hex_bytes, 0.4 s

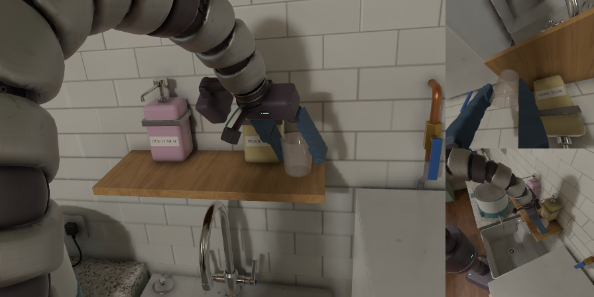R 97 345 731, 34 85 39, -85 9 52, 66. Camera 406, -4 40 91, 99 10 0

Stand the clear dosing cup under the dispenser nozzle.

8868F979D7CE7F27AC849
